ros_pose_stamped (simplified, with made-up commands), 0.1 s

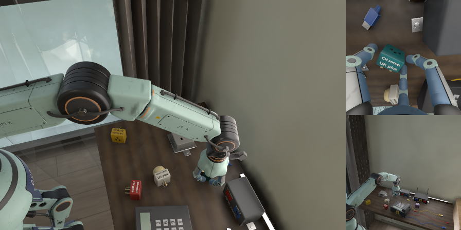R 554 -329 31, -1 2 -100, -78 -63 -1, 51, tips 0 -69 146, 13 8 147, -13 8 147. Base. Camera 210 -587 847, 37 51 -78, 84 -54 4
pose: {position: {x: 0.5536, y: -0.3293, z: 0.0314}, orientation: {x: -0.903, y: 0.430, z: 0.006, w: 0.007}}
gripper: {position: 0.0506}
thumb: {thumb_x: 0.0000, thumb_y: -0.0690, thumb_z: 0.1464}
index: {index_x: 0.0135, index_y: 0.0076, index_z: 0.1467}
middle: {middle_x: -0.0134, middle_y: 0.0076, middle_z: 0.1467}
base: {forward: 0.0000, left: 0.0000, turn_left: 0.000}

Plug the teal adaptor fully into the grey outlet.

pose: {position: {x: 0.5539, y: -0.3289, z: 0.0283}, orientation: {x: -0.903, y: 0.430, z: 0.006, w: 0.007}}
gripper: {position: 0.0502}
thumb: {thumb_x: 0.0000, thumb_y: -0.0684, thumb_z: 0.1466}
index: {index_x: 0.0132, index_y: 0.0073, index_z: 0.1470}
middle: {middle_x: -0.0132, middle_y: 0.0073, middle_z: 0.1470}
